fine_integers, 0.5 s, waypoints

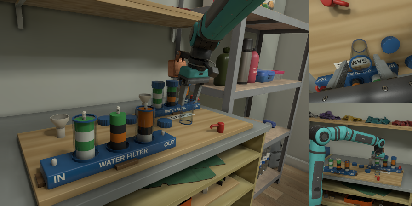R 571 -393 101, 20 -2 -98, 9 100 0, 58. Camera 144 185 267, 70 -67 -25, -68 -73 5
57072,-39283,10077,1363,29384,-114,5772

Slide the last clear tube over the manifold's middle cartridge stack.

57064,-39274,9814,1377,29382,-119,4372
